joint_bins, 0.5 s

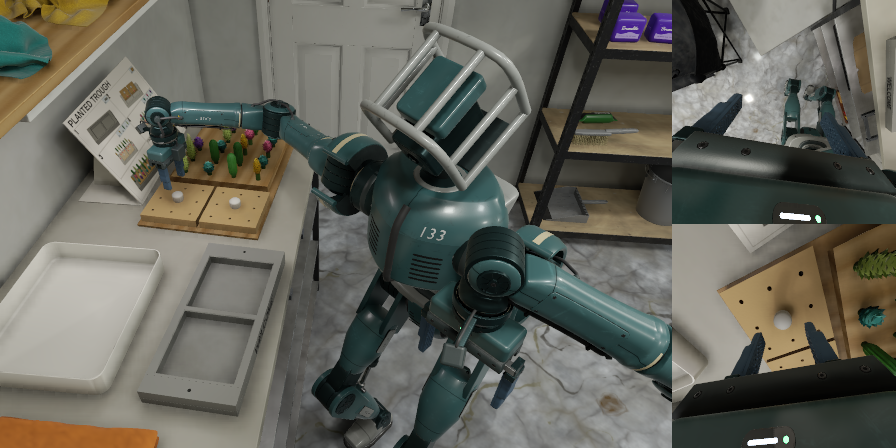R joints 110 106 -99 73 -99 99 -150, 229 -711 106, -1 -1 -100, -89 -45 1, 56. L joints 138 59 -94 111 -52 114 -120, 319 260 352, 0 0 -100, 0 -100 0, 110. Torso joints 363. Base. Camera 727 416 960, -54 -53 -66, -71 70 2

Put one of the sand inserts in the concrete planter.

123 128 115 127 134 111 129 131 128 128 128 128 128 128 128 255 128 128 128 128
